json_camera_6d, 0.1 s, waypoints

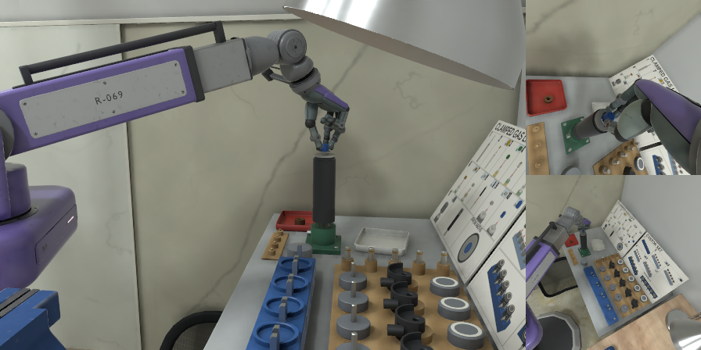R 132 -69 1102, 1 98 20, 85 -12 51, 9, tips 15 35 122, 24 60 122, 5 59 123, -8 29 64, -17 31 56. Camera 392, -1 -98 -21
{"arm": {"position": [0.132, -0.069, 1.102], "rotation": [-0.522, -0.169, 0.836, 0.853, -0.116, 0.509], "gripper": 0.009, "thumb": [0.015, 0.035, 0.122], "index": [0.024, 0.060, 0.122], "middle": [0.005, 0.059, 0.123], "ring": [-0.008, 0.029, 0.064], "little": [-0.017, 0.031, 0.056]}}

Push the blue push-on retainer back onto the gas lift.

{"arm": {"position": [0.133, -0.072, 1.102], "rotation": [-0.532, -0.172, 0.829, 0.847, -0.116, 0.519], "gripper": 0.000, "thumb": [0.016, 0.047, 0.118], "index": [0.023, 0.054, 0.121], "middle": [0.006, 0.054, 0.121], "ring": [-0.008, 0.029, 0.062], "little": [-0.017, 0.031, 0.058]}}
